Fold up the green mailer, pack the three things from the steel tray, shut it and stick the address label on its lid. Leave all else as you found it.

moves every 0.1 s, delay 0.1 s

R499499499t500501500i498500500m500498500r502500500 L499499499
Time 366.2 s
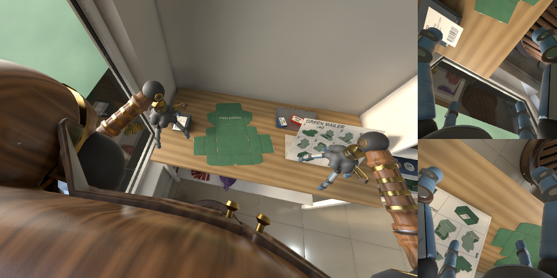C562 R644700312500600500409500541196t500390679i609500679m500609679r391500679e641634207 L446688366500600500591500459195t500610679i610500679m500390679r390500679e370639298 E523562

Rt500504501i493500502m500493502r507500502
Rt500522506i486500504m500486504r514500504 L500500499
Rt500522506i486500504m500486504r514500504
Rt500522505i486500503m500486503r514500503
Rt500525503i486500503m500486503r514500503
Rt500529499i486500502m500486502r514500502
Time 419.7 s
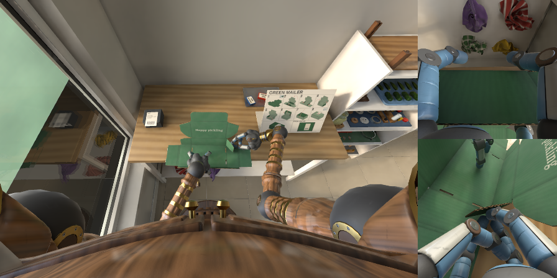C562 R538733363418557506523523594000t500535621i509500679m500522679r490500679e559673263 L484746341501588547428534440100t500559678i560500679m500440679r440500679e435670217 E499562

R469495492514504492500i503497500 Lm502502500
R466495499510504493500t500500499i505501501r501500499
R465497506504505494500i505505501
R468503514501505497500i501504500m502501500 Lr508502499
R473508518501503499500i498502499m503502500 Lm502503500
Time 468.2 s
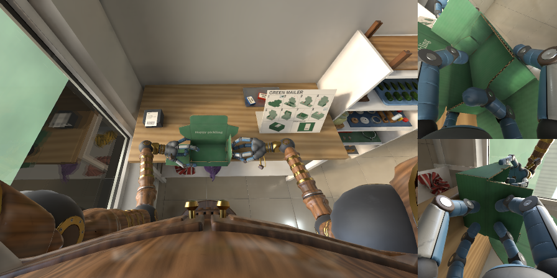C562 R538723349408539507476431569047t500466678i535499678m500533679r465500679e605663243 L475734350594534499499500400148t500575682i559500679m502407679r526500614e433674256 E499562

R486494501501499486500e507497498
R484494498501501482500
R482499497501502483500
R481509497501501490500
R483517497
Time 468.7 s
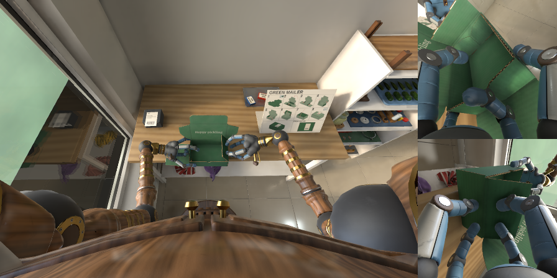C562 R531722350421560506458438567052t500464679i536500678m500536679r464500679e607662245 L475734350594534499499500400148t500575682i559500679m501407679r526500614e433674256 E499562

R489514498
hold
R495502498500500500500i501497501
R495502498i500496501r499501501
Ri500495501
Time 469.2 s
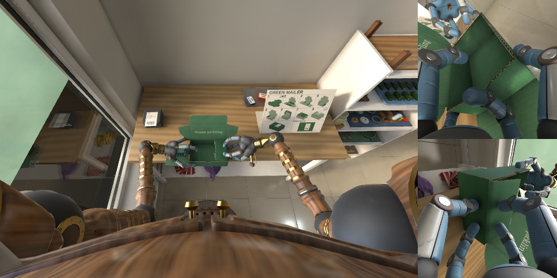C562 R528726350421561507458439567052t500464679i537503678m500536679r464499678e606663245 L475734350594534499499500400148t500575682i559500679m501407679r526500614e433674256 E499562

Rr500502502 Lt500505500m498504500
Ri500494501 Lt500507499m496503499
Lt500508499m495503499
Ri499494501r499502501 Lm496504499
Ri498494500 Lt500498500m499504500
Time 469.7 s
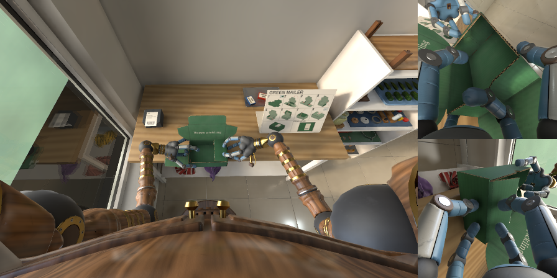C562 R528726349421561507458439567052t500464679i538502680m500536679r464500680e605663245 L476735350594535499499500400153t500582681i559500679m497410678r526500613e433674256 E499562

Ri498493500 Lt500495501m503504501
Ri498493500 Lm506503502r499499500
Ri497493499r500501500 Lt500492501m508503502
Lt500489501m508503502
Ri496493499 Lt500486500
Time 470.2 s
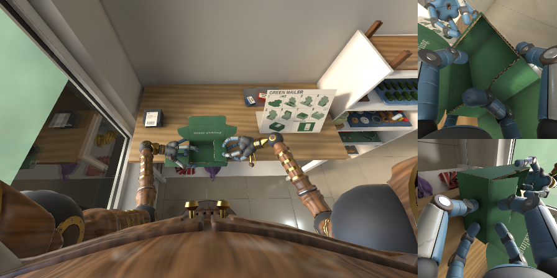C562 R528726350421561507458439567052t500464679i538501680m500536679r464500679e605663245 L475735350594535499499500400150t500579682i559500679m502410679r525499613e434674256 E499562

Rr499501500 Lt500486499m501505500r501501500
Ri495494498 Lm497506500
hold
Rr499502500 Lt500510499m493504500
Ri495494498r500502499 Lt500516499m492506500
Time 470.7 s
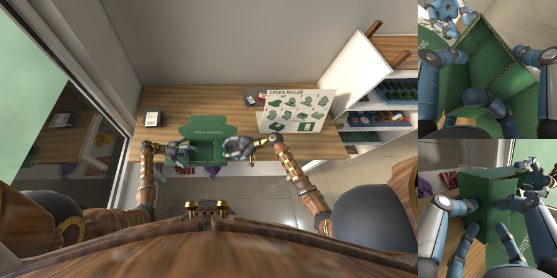C562 R527726350421561507459439568052t500464679i537500679m500536679r463500679e605663245 L476735349594535498498499400149t500574681i559500679m501405679r526500613e433674256 E499562

Lt500519498m492508500
Rr501501499 Lt500507499m497505500
Lt500495501m503503501r499499501
Rr502500500 Lt500490502m508501502
Lt500491501m509500502r498499501
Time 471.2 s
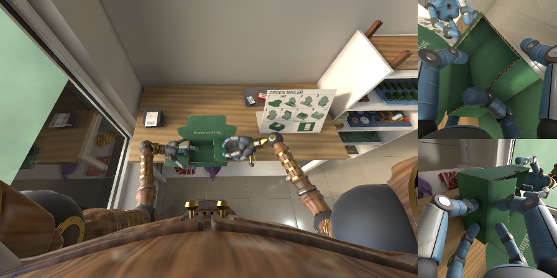C562 R527726349421561506458439567052t500464679i536500679m500536679r463501679e605663245 L476735350594535499499500400157t500587681i559500679m496409679r526500613e434674256 E499562

Lm510499501
Rr502500500 Lm507498500
Lm500498499
Lt500498500m495499499r501501501
Rr502499500 Lm493500499r502501500
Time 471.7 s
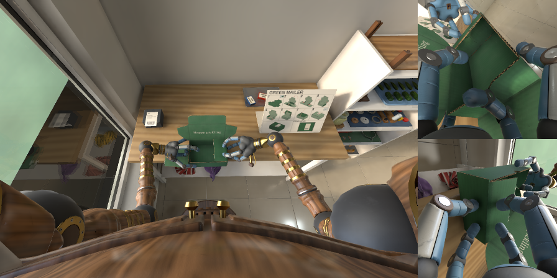C562 R527726349421561506458439567052t500464679i536500679m500536679r464501679e605663245 L476735350594535499499500400153t500580681i559500679m506407680r525499614e434674256 E499562

Lt500497500
Rr503499499
Lr500500499
Ri495495498 Lt500497501
L498499499t500498501
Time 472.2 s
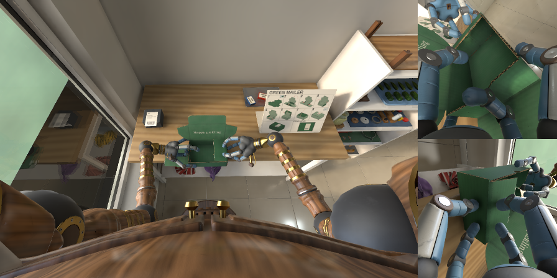C562 R527726349421561506458439567052t500464679i536500679m500536679r464500679e605663245 L476735350594535499499500400152t500579681i559500679m500407679r526500613e434674256 E499562

hold
Lt500499500
Lt500500499m499501500
Lt500506499
Lt500511498m500501500
Lt500509499m501500500
Ri494495498r502501500 L500500499t500502500
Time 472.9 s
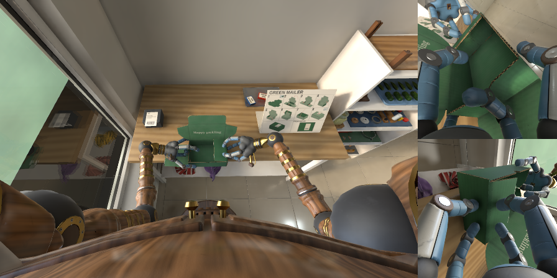C562 R527726349421561506458439567052t500464679i536500679m500536679r464500679e605663245 L475734350594535499499500400157t500584681i559500679m500408679r526500613e434674256 E499562

Lt500497501
Lt500496501
hold
Ri494496498
Rr501501499 Lt500499500
hold
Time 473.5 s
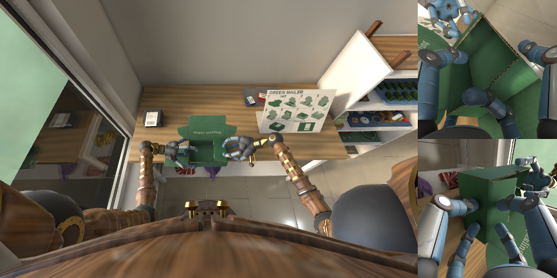C562 R527726349421561506458439567052t500464679i536500679m500536679r465500679e605663245 L475735350594535499499500400157t500585681i559500679m501408679r526500613e434674256 E499562

hold
Lm499500500
Rr499500500
R498505498500499499500 Lm499502501
R496509498500498497500r499500501 Lm500503501
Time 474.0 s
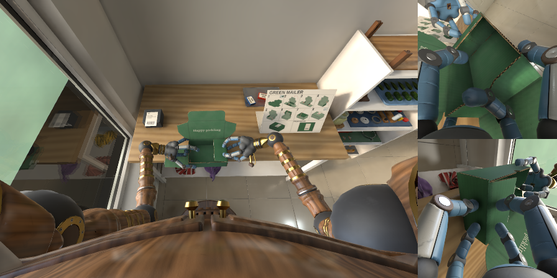C562 R527726349421561506458439567052t500464679i536500679m500536679r465500678e605663245 L475735350594535499499500400158t500584681i559500679m500406679r526500613e434674256 E499562

R495512498501498494500i495496499 Lm500504501
R494513499501500491500i495495499 Lm501505501
R494510499501500493500e502499504
Lt500499501m502505500
Ri495493499 Lt500498501
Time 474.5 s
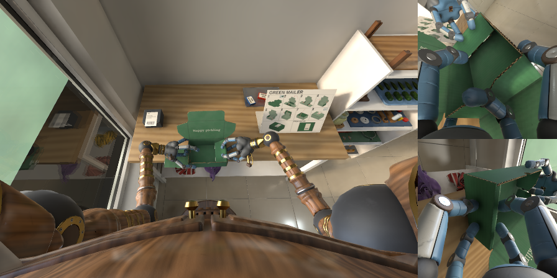C562 R526730349427568505452443567052t500464679i536502679m500536679r464499679e606663247 L475735350594535499499500400158t500585681i559500679m500407679r526500613e434674256 E499562

R498504498500500499500 Lt500497501m502504499
Ri495492499 Lt500495501m502502500
hold
Ri495492499m499499500r500502500
Ri495492499 Lt500500499m499503501
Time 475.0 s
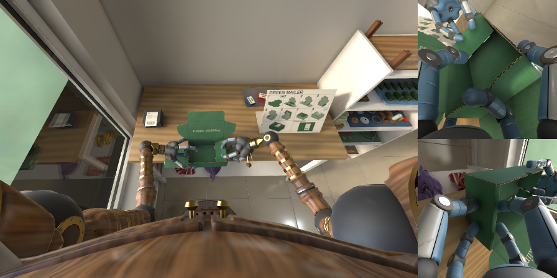C562 R526730349428569506451444567052t500464679i536501679m500536679r464499679e606662247 L475735350594535499499499400157t500584682i559500679m501407678r526500613e434674256 E499562

Lm498506501
Ri495491499 Lt500500498m497509502
Ri496491499 Lm498511501
Rr500503501 Lt500498499m499511501
Lt500496501m500511501r499499501
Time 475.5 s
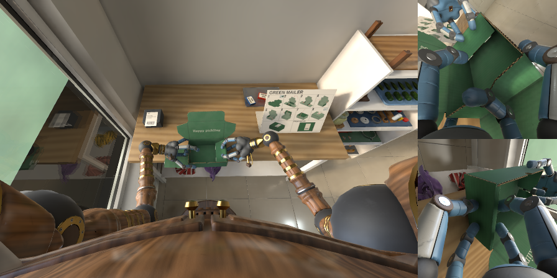C562 R526730349428569505451444567052t500464679i535501679m500536679r464499679e606662247 L475734350594535500500500400156t500585680i559500679m499410679r526500613e433674256 E499562

R498504498i496491499 Lt500495502
hold
hold
hold
R494506498501499492500i497491499 Lt500499500m501500500r501500500
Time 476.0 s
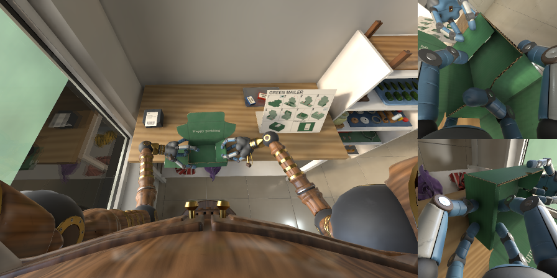C562 R526730349428569506451444567052t500464679i535501679m500536679r464500679e606662247 L475735350594534500500500400155t500584681i559500679m499410679r525500614e433674256 E499562

R491507498501498485500 Lr501500499
R490505498501499483500 Lt500498500m502501500
R490505498500499482500 Lt500497500m502503500r501499499
R491504498499499482500m501500500r502504500 Lt500496501m502505500r500499500
R492504499499500483500i497496499r503504499e481507514 Lt500495501m502507501
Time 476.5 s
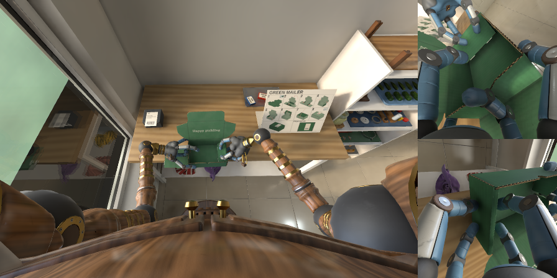C562 R524732349447585506439458567052t500464679i535496679m499535679r462499680e606662252 L475735350594535499499500400157t500585681i559500679m500408679r527500613e433674256 E499562

R493504499499500483500e469512509
R493503499499500482500i498498499r504504498e461515507
R494503499498500482500i499499500e455515506
R494503499498500482500i499500500e450514504
R494503499498500482500e445513502
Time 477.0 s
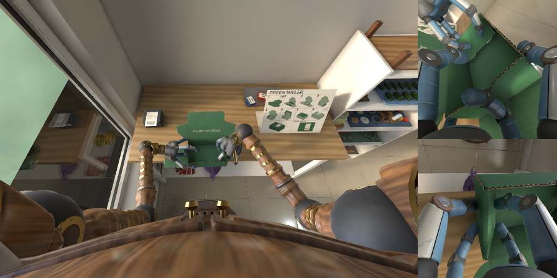C562 R523734350478597503430482568052t500464679i534494678m500535679r463501679e590668257 L475735350594535499499500400155t500583682i559500679m501408678r526499613e434674256 E499562

R495502498498500483500i500501500r503502499e443511499
R496502497499500489500i500502500e461506498 Lt500501500m499502501r499501501
Ri500503500r504502499e484502499 Lt500502499m499504501
Rt500502499i500503500 Lm498506501r498501501
Ri499502500 Lt500501499m499509501
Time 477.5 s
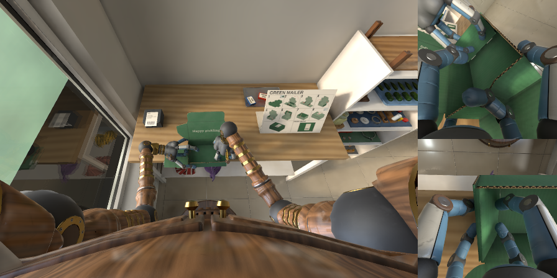C562 R522734350500600500428499569053t500463679i536498679m500535679r464501679e571673257 L476735350594534499500500400157t500584681i559500679m500408679r526500613e434674255 E499562

Ri499502500 Lm500510501
Lt500498501m501510501r500499501
Rt500503499i495500498m499496499r505500498 Lt500496502m502510501r501499501
R501500498t500511496i483499493m499483493r517499493
Rt500519491i472499486m499472486r529499486e491501497 Lt500498500m501500500r501499499
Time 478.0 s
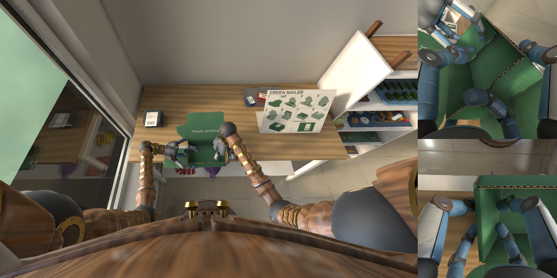C562 R522735349500600500428500569051t500464679i535501679m501535679r464501679e570673257 L475735350594534500500500400155t500585681i559500679m499410679r525501614e434674255 E499562

R501500499t500521489i471498484m499471484r532500482 Lt500498499
R501500499t500516492i480498490m499482491r526503486 Lt500497499r501499498
Rt500510496i488497495m498490496r518505490e490501497 Lt500496499
R501500499i490496496 Lt500495500m500503501r500501500
Ri490495495 Lt500495501m500504501r499501501
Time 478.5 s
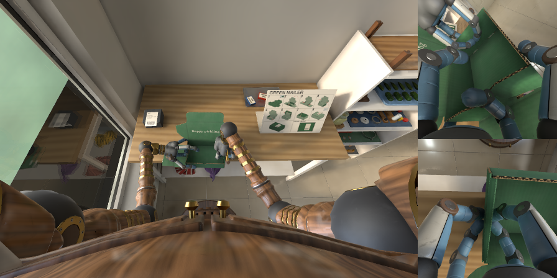C562 R522735349500600500428500569011t500482671i514502670m501513669r483497671e568673255 L476735349594534499499500400156t500584680i559500679m500409679r526499612e434674255 E499562

R501500499r516506490 Lt500496502m500506501
R502500499i490494494r516507490e492501498
Rm497492495e493501498
R502499499i490493494
R502500499500500500500r516508490
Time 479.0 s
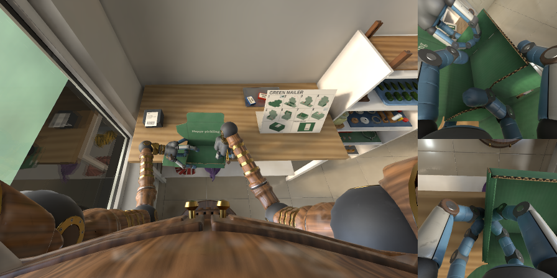C562 R523735350500600500428500569011t500482672i514502671m501513670r483497672e566673255 L476735349594534499499500400155t500584682i559500679m500409679r526500613e434674255 E499562

Rm497492496
R502500499t500507495i490492494
Ri490491494m496492496r516509489
R502500499
Ri490490494
R503500499r516510489
Ri491489495
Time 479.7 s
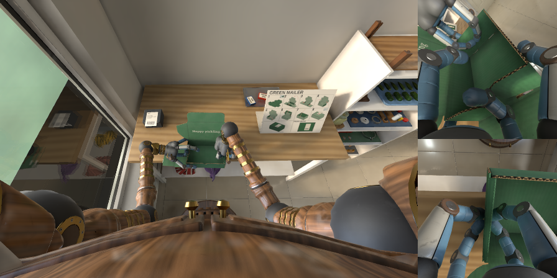C562 R523736350500600500428500569011t500483672i515502671m501513670r484497672e566673255 L476735349594534499499500400155t500584682i559500679m500409679r526500613e434674255 E499562

Rm495492496r517510489
Ri491488494
R502500498r517511489
R502502498i490487494r517511488
R502504499
R502505499t500507496m494493496r517512488
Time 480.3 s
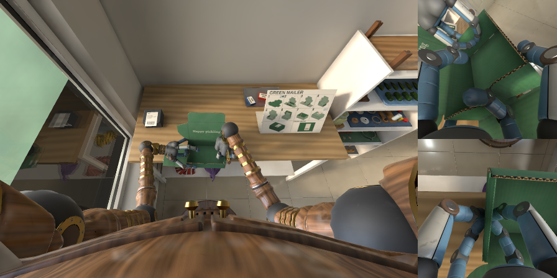C562 R524736349500600500428500569011t500483671i515501671m501513671r484498672e567673255 L476735349594534499499500400155t500584682i559500679m500409679r526500613e434674255 E499562

R502507499i490486494
R502509499
R502510499t500506497i486499492m498488493r515502491
R502512499
R502514499t500505497
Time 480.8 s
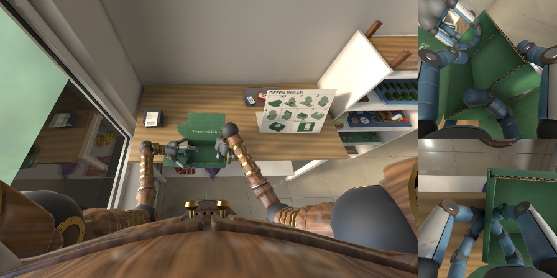C562 R524737350499600500428499570010t500483671i515502671m502513670r484497671e567673255 L476735350594534499499500400155t500584682i559500679m500409679r526500613e434674256 E499562

R501512499i487497492m497489493r512504493
R501512498
R501513498
R502513499 L499499500
R502512499
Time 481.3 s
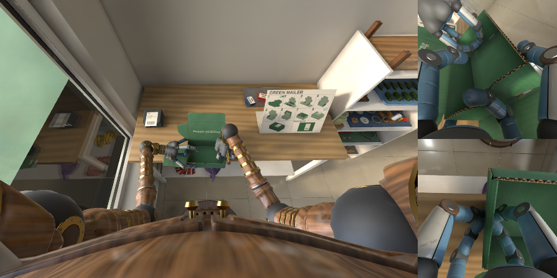C562 R524740350500600500428500569010t500484670i514503670m503513669r488494669e566673255 L476735350594534499499500400155t500584682i559500679m500409679r526500613e434674256 E499562

R502512499
R502511499
hold
hold
Lt500485499m500509500
Lt500481499m500514501
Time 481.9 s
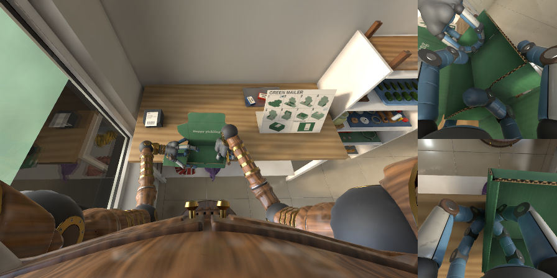C562 R524741350499600500428499569010t500484670i514503670m503513669r488494669e566673255 L476735350594534499499500400155t500584682i559500679m500409679r526500613e434674256 E499562

Lt500478499
Lt500475498
Lt500475498
Lt500474497
Lt500474497
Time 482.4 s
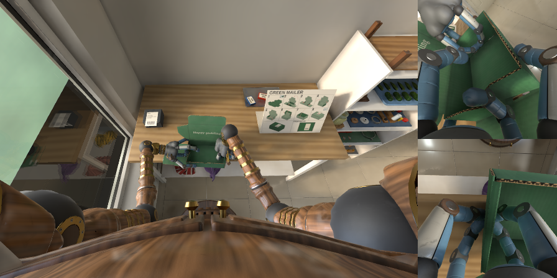C562 R524741350499600500428499569010t500484670i513504670m502513669r488494669e566673255 L476735350594534498498500400149t500575681i559500679m501407679r526500613e434674257 E499562

hold
hold
R502507500500499499500 L499499501500496500500
R502506502499498499500 L499499501500495500500
R502505504499497500500 L499499501501494500500
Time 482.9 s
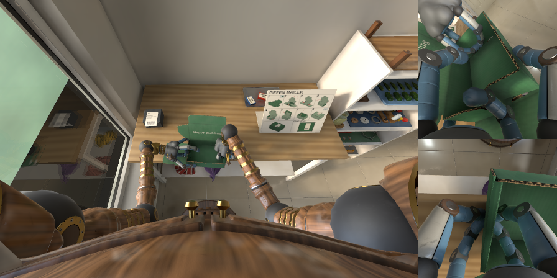C562 R524741351500600500427500569010t500484670i513504670m502513669r488494669e566673255 L476735349594534498498499400149t500573681i559500679m502405678r526500613e434674257 E499562

R501504504500496500500 L498499501501494500500
R501504504501496500500i488496493r510506494 L499498501500493500500
R502504505500497500500 L499498501500493500500
R502504503500498499500
hold
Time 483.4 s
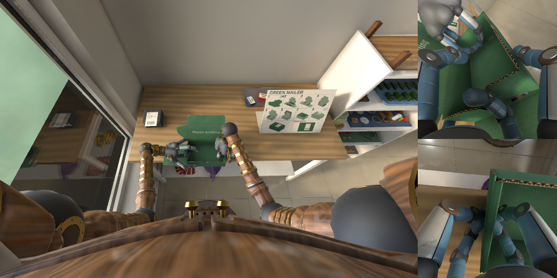C562 R524741353499600500423500564010t500484671i513504670m502513669r488494669e559674255 L476735349594535503504499400149t500573681i559500679m502404678r526500613e434674252 E499562

L498499501
hold
Rt500504499i491497495m499492496r508504496
R502503499t500501500i497499499m499497499r503502499
Rt500499500i501500500m500501500r499500500
R501503499t500498500i501500500m500501500r499500500
R501502499t500498500i502499500m500501500r498500500
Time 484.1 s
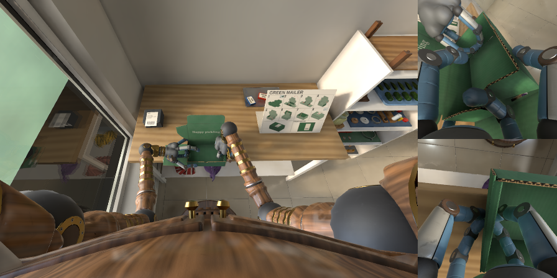C562 R524741353500600500423500563012t500483671i514504671m502514670r487494670e559674255 L476735349594534504504499400149t500572681i559500679m502404678r526500613e434674252 E499562

Rt500498500i502499500m500501500r498500500
Rt500493501i509498501m500508501r491501502
Rt500482505i522496505m499521505r480503506
Rt500482506i528495507m498527507r478504507
Rt500485505i528494507r482504506
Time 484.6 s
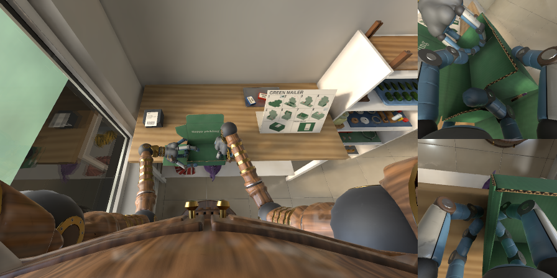C562 R524741353500600500423500563030t500474673i524504672m502524672r478495672e559674255 L476735349594534505506499400149t500571681i559500679m501402677r526500613e434674251 E499562

Rt500492503i521495505m499509503r489503504
Ri515496503m499504502r493502502
Rt500498501i511497503m499502502
Ri509498503
Rt500499500i507498503m499502502
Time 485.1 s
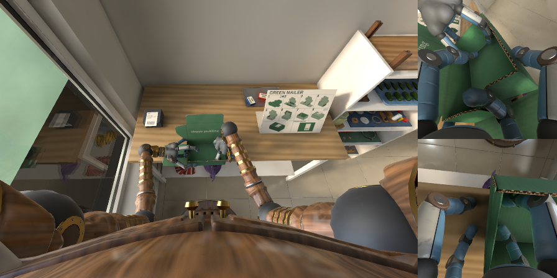C562 R524741353500600500423500564064t500458679i548499678m500542678r458500678e559674255 L476735349594534506507500400149t500571681i559500679m501402677r526500613e434674250 E499562

Rt500499500i506499503
Ri505499502
Ri504499502m499503501
R500501499i503499502
Ri502500502
R500500498i501500502
Ri500500501
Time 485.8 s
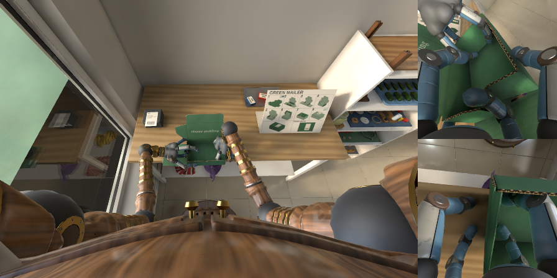C562 R524741353500600500423500563067t500457679i548499680m499544680r458500679e558674255 L476735349594534506507500400149t500571681i559500679m501402677r526500613e434674250 E499562

R500500499i499500501m501500499
Rm501499499
R501500499i498500500m501498499
Ri497501500m500499500
Ri497500499
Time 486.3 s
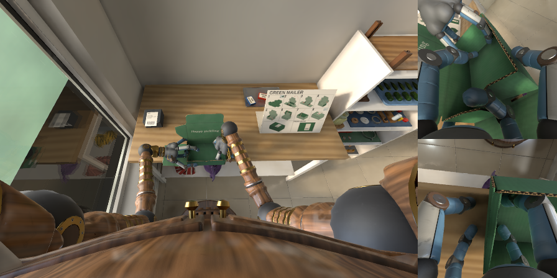C562 R524740353500600500423500563066t500457679i547500681m500543679r458500679e559674255 L476735349594534506507500400149t500571681i559500679m501402677r526500613e434674250 E499562

R499499499501501500500i496500499
R494494498501504500500
R489489498500506501500i496500498
R491485498500505506500
R497484498501503511500i498500499
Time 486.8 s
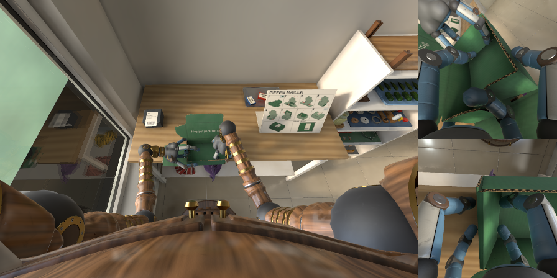C562 R520737353498600500427498568066t500457679i543500679m500543679r458500679e558674255 L476735349594534507507499400149t500570681i559500679m501402677r526500613e434674250 E499562

R503485498502501515500i501500500
R505486498502500518500
R505486498502499519500
R504488498502499519500
R503493498502499512500
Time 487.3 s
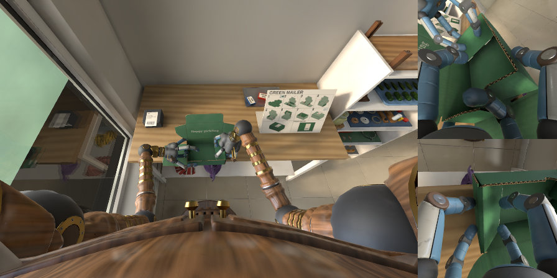C562 R520729353469595504431475568066t500457679i543500679m500543679r458500679e575672252 L475735349594534507507499400149t500570681i559500679m501402677r526500613e434674250 E499562

hold
R499499499
R499499500500500501500
Rt500502500i498500500m500497500r502500500
R503498500500499504500t500500501i492500500m500491500r508500500
